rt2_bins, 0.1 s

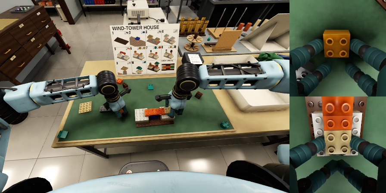R 368 -153 75, 4 1 -100, 100 4 4, 24, tips 18 -20 129, 19 20 131, -19 3 130, -19 -6 130. L 398 108 31, 1 -1 -100, -77 -64 0, 30, tips 19 22 132, 19 -24 131, -19 -17 131, -19 18 131. Base. Head -4 54. Camera 125 -5 532, 59 -4 -81, -7 -100 0

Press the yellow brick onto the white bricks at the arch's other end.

0 128 128 128 128 128 128 233 128 128 128 128 128 128 128 128 128 128 128 128 128 128 128 128 128 128 191 128 128 128 128 128 128 128 128 128 128 127 128 128 128 128 128 128
